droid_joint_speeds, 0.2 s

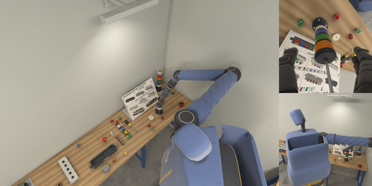R joints 84 128 -110 114 -46 8 -12, 247 -800 1008, 38 13 -91, 5 99 16, 152, tips 0 -91 177, 15 90 178, -15 90 178. Torso joints 892. Base. Camera 220 346 2386, 14 -65 -75, -98 -19 -1

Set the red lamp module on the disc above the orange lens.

[0.06, 0.05, -0.01, 0.01, -0.06, -0.01, -0.04, 0.02, 0.000, 0.042, -0.005, 0.000, -0.047, 0.001, 0.000, -0.047, 0.001, 0.007, 0.000, 0.000, 0.00]
